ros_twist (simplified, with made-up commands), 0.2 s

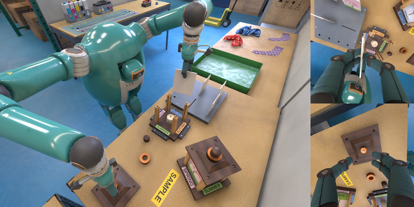R 447 -442 88, 1 1 -100, -96 27 -1, 45, tips 0 -32 145, 12 31 147, -12 30 146. L 433 38 268, 0 6 -100, 30 -95 -5, 0, tips 0 8 145, 12 -7 147, -12 -8 146. Base. Camera 658 -465 647, -42 54 -73, 79 62 1

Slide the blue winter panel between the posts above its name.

right_twist: {linear: {x: 0.000, y: 0.000, z: 0.000}, angular: {x: 0.00, y: 0.00, z: 0.00}}
right_gripper: {position: 0.045}
right_thumb: {thumb_x: 0.000, thumb_y: 0.000, thumb_z: 0.000}
right_index: {index_x: 0.000, index_y: 0.000, index_z: 0.000}
right_middle: {middle_x: 0.000, middle_y: 0.000, middle_z: 0.000}
left_twist: {linear: {x: -0.017, y: -0.097, z: 0.000}, angular: {x: 0.06, y: 0.05, z: -1.04}}
left_gripper: {position: 0.000}
left_thumb: {thumb_x: 0.000, thumb_y: 0.000, thumb_z: 0.000}
left_index: {index_x: 0.000, index_y: 0.000, index_z: 0.000}
left_middle: {middle_x: 0.000, middle_y: 0.000, middle_z: 0.000}
cmd_vel: {linear: {x: 0.000, y: 0.000}, angular: {z: 0.00}}
